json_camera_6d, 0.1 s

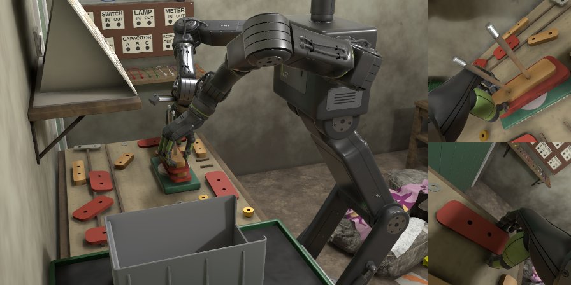R -131 -21 1575, 0 91 42, -37 -39 84, 67, tips 15 6 124, 21 88 126, 4 88 125, -13 89 122, -27 90 109. L -97 42 1268, 1 91 41, 97 -11 23, 25, tips 16 -28 123, 19 -69 125, 4 -68 125, -12 -63 121, -28 -75 110. Base. Camera 630, -1 -92 -40
{"right": {"position": [-0.131, -0.021, 1.575], "rotation": [-0.930, 0.150, -0.336, -0.368, -0.390, 0.844], "gripper": 0.067, "thumb": [0.015, 0.006, 0.124], "index": [0.021, 0.088, 0.126], "middle": [0.004, 0.088, 0.125], "ring": [-0.013, 0.089, 0.122], "little": [-0.027, 0.090, 0.109]}, "left": {"position": [-0.097, 0.042, 1.268], "rotation": [-0.257, -0.398, 0.880, 0.966, -0.114, 0.231], "gripper": 0.025, "thumb": [0.016, -0.028, 0.123], "index": [0.019, -0.069, 0.125], "middle": [0.004, -0.068, 0.125], "ring": [-0.012, -0.063, 0.121], "little": [-0.028, -0.075, 0.110]}, "base": [0.000, 0.000, 0.000]}

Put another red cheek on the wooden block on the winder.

{"right": {"position": [-0.132, -0.019, 1.576], "rotation": [-0.930, 0.152, -0.336, -0.369, -0.394, 0.842], "gripper": 0.061, "thumb": [0.015, 0.011, 0.124], "index": [0.021, 0.079, 0.125], "middle": [0.004, 0.083, 0.125], "ring": [-0.013, 0.084, 0.122], "little": [-0.027, 0.086, 0.109]}, "left": {"position": [-0.098, 0.042, 1.268], "rotation": [-0.257, -0.399, 0.880, 0.966, -0.114, 0.230], "gripper": 0.011, "thumb": [0.019, -0.069, 0.103], "index": [0.020, -0.042, 0.115], "middle": [0.004, -0.055, 0.120], "ring": [-0.012, -0.061, 0.121], "little": [-0.028, -0.075, 0.110]}, "base": [0.000, 0.000, 0.000]}
